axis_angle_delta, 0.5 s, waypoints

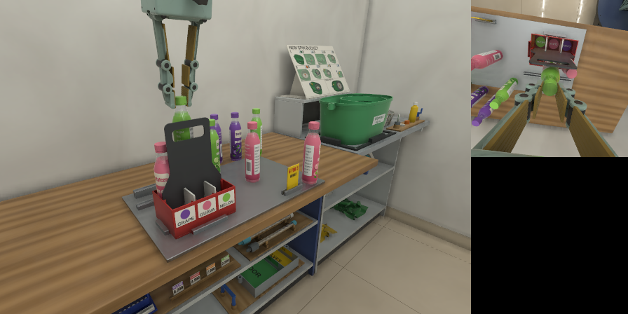R 428 -578 315, 19 0 -98, 0 100 0, 29. Camera -124 -317 383, 74 -57 -35, -62 -79 -3

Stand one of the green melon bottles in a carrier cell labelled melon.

position: -0.5 0.2 -4.4; rotation: -0.71 -0.70 0.05 0.2; gripper: 2.4
